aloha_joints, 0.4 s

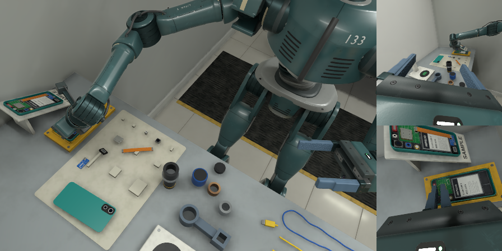R joints 63 49 -68 65 -143 93 105, 542 -523 51, 0 -62 -79, -100 0 -1, 8. L joints 9 12 8 137 -104 74 -49, 403 103 277, 49 -87 -7, -83 -44 -36, 110. Torso joints 378. Base. Camera 808 -13 773, -54 -24 -81, -53 84 11
[0.155, 0.213, 0.136, 2.384, -1.807, 1.296, -0.862, 1.00, 1.091, 0.848, -1.188, 1.139, -2.501, 1.622, 1.841, 0.08, 0.378, 0.000, 0.000, 0.000]

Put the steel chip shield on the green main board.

[0.153, 0.213, 0.136, 2.384, -1.806, 1.296, -0.864, 1.00, 1.079, 0.886, -1.274, 1.489, -2.460, 1.812, 2.076, 0.28, 0.378, 0.000, 0.000, 0.000]
